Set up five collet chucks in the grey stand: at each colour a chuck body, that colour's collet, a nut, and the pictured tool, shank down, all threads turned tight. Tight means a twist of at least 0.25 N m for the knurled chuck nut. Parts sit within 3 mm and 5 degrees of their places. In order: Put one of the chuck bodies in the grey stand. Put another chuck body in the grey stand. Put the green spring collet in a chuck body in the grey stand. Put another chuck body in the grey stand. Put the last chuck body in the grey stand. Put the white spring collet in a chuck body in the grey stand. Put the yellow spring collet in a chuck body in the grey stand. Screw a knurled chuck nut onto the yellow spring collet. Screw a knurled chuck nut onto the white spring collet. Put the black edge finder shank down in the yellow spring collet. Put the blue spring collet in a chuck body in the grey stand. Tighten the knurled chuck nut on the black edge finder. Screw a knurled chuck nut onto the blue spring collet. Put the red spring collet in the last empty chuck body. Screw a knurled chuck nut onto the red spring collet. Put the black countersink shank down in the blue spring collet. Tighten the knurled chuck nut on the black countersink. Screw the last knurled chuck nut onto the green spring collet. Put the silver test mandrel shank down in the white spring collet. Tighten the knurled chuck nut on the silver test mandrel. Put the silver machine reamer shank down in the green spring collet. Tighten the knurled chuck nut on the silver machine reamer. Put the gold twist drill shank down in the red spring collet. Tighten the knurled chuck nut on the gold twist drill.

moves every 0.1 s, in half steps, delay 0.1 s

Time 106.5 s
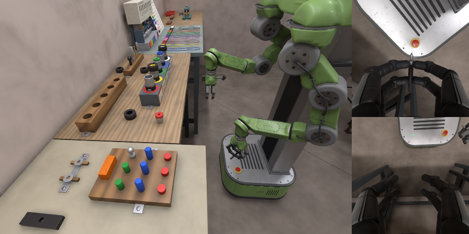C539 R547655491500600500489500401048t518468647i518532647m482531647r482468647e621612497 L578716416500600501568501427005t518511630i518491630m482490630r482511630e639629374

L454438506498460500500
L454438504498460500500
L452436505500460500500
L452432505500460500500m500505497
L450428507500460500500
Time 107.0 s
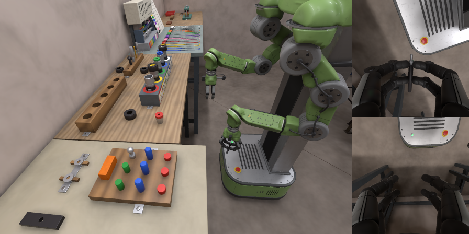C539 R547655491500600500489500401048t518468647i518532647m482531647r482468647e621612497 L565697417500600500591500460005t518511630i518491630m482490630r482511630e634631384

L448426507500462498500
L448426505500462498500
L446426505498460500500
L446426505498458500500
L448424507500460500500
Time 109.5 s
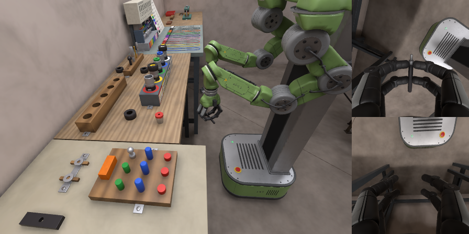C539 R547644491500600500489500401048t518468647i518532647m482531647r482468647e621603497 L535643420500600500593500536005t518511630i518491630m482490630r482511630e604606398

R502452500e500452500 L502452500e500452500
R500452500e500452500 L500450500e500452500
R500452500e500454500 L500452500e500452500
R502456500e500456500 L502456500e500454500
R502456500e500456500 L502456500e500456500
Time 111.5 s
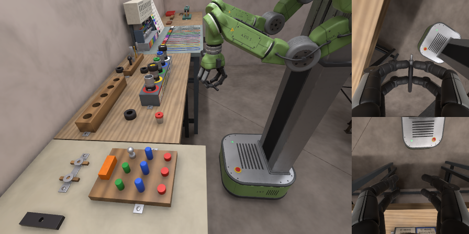C539 R547597491500600500489500401048t518468647i518532647m482531647r482468647e621556497 L535597420500600500593500536005t518511630i518491630m482490630r482511630e604559398

R502456500e500456500 L502454500e500456500
R502456500e500458500 L502458500e500458500
R502458500e500458500 L500458500e500458500
R500458500e500458500 L502456500e500458500
R502460500e500460500 L502458500e500460500
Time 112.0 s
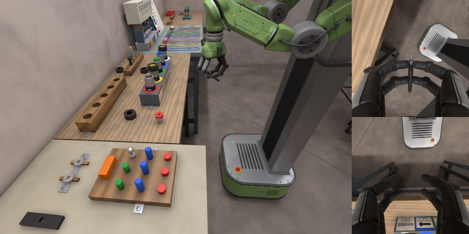C539 R547586491500600500489500401048t518468647i518532647m482531647r482468647e621545497 L535585420500600500593500536005t518511630i518491630m482490630r482511630e604548398

R502460500e500460500 L502460500e500460500
R502458500e500460500 L502460500e500460500
R502458500e500460500 L502460500e500460500
R502462500e500462500 L502462500e500462500
R502464500e500464500 L500462500e500462500
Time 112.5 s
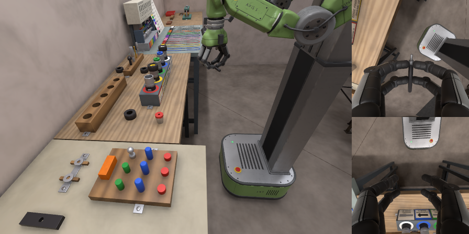C539 R547575491500600500489500401048t518468647i518532647m482531647r482468647e621534497 L535575420500600500593500536005t518511630i518491630m482490630r482511630e604537398

R502468500e500466500 L500466500e500466500
R500474500e502470502 L502474500e502472498
R500482500e502476502 L502482500e502480498
R502488500e502486502 L502488500e500488500
Re500498500
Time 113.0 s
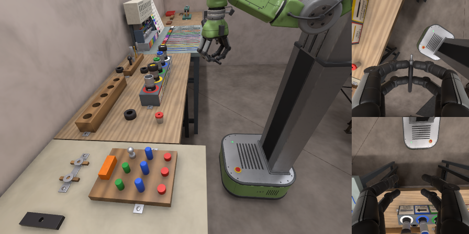C539 R547569491500600500489500401048t518468647i518532647m482531647r482468647e621526497 L535568420500600500593500536005t518511630i518491630m482490630r482511630e604529398

R502498500e500500498 Le500498500
hold
hold
hold
R482494493500488500500 L490496505504498504500
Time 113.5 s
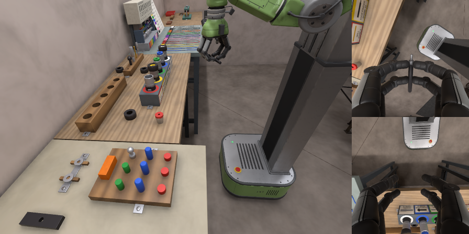C539 R547569491500600500489500401048t518468647i518532647m482531647r482468647e621525497 L535568420500600500593500536005t518511630i518491630m482490630r482511630e604529398

R463492486500476500500e456504496 L477492511510498505500
R451490483500470500500e446508495 L463488516517496509500e488504505
R447490483500470502500 L451484521521494511500
R447488481500470502500 L441482527527492513500
R449488481500470500500 L436480530529492514500
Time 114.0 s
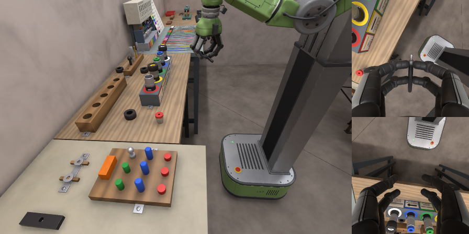C539 R536567487500600500511500401048t518468647i518532647m482531647r482468647e611526496 L526566425493599513592501539005t518511630i518491630m482490630r482511630e601530399

R449488481500468500500 L434480530531492516500
R449488483500468502500 L434480530533492516500
R451490483500470502500 L433482528535490516500
R451490483500470502500 L435484526535490516500
R451488481500468502500 L441486521535492518500
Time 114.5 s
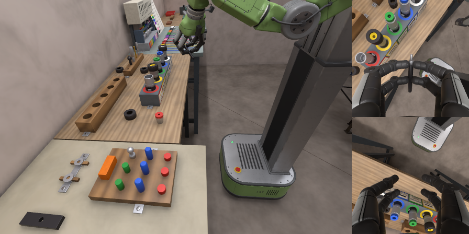C539 R522564483501600500538500407048t518468647i518532647m482531647r482468647e597522494 L507561433479590539588500547005t518511630i518491630m482490630r482511630e592533400

R451488481498468502500 L447488517533494518500
R451488483498470502500 L455492512531492520500
R451488483500470502500 L462494510531492522500
R451490483500470500500 L466496508531492522500
R451490483500470502500 L466496506531494522500
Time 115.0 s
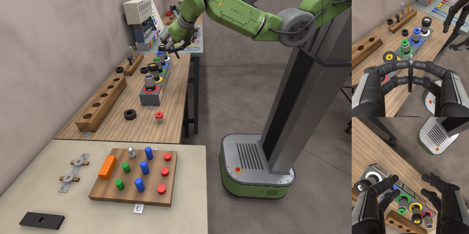C539 R509562478500600500562500422048t518468647i518532647m482531647r482468647e584518491 L494558437462570560585501552005t518511630i518491630m482490630r482511630e590538399

R455490484500472502500 L466498506531494522500
R463490486500476502500 L466498504531494522500
R480494493 L468500502531494522500
L470500502531494522500
L470500504531494522500
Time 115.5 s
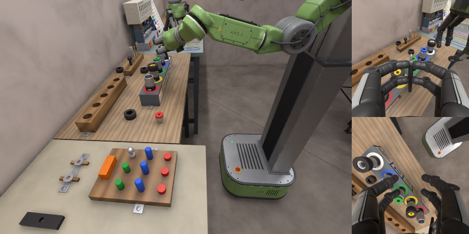C539 R499561474500600500576500435048t518468647i518532647m482531647r482468647e573515489 L484558439448543574582501557005t518511630i518491630m482490630r482511630e592543398

L470500504531496520500
R502498502500498500500 L472500502531496520500
L474502501531496520500
R500498500500500500500 L478504503529496518500
R502498500 L482506503525496517500
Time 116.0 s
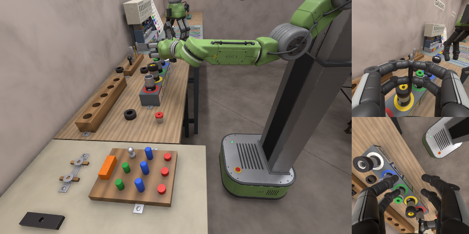C539 R499560474500600500577500436048t518468647i518532647m482531647r482468647e573515489 L475557439440511580580500560005t518511630i518491630m482490630r482511630e590548397

L484508503515498509500
L482508505
L484510507500500502500
L488514505
L494510502
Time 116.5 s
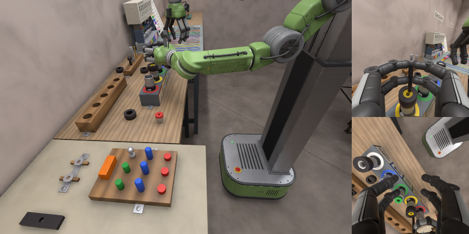C539 R499560474500600500576500435048t518468647i518532647m482531647r482468647e573515489 L470560440439500579579499561005t518511630i518491630m482490630r482511630e585550397

Lr500494497
hold
hold
hold
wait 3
L498504502e490484501
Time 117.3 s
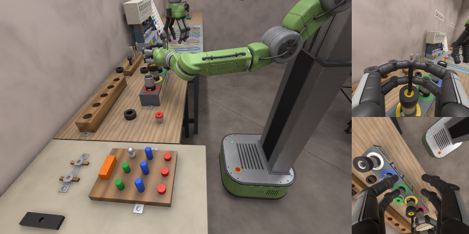C539 R499560474500600500576500435048t518468647i518532647m482531647r482468647e573515489 L470561440439500579579499561005t518511630i518491630m482490630r482511630e584550397

L496508504e486484501
L498512504e488492501
L500516502e492502500
Le494500500
hold
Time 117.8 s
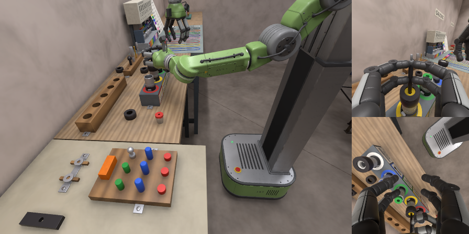C539 R499560474500600500576500435048t518468647i518532647m482531647r482468647e573514489 L469564441439500579579499561005t518511630i518491630m482490630r482511630e583548397

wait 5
L502498502
hold
hold
hold
L504498502502500500500
L504500500504500502500
L502500500
hold
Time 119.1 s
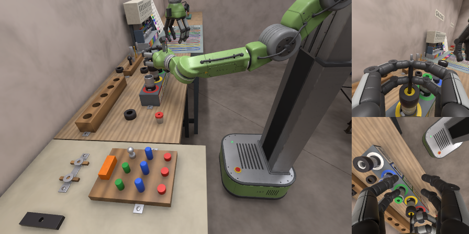C539 R499560474500600500576500435048t518468647i518532647m482531647r482468647e573514489 L469564441439499579579498561005t518511630i518491630m482490630r482511630e583548397

L502498502
L504502502
L504504502
L502504500
L502504500
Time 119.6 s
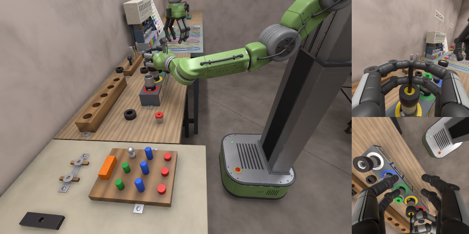C539 R499560474500600500576500435048t518468647i518532647m482531647r482468647e573514489 L469565441439498579579499561005t518511630i518491630m482490630r482511630e582548397

L502506500
L502508502
L502510502
L502510502
L502510500
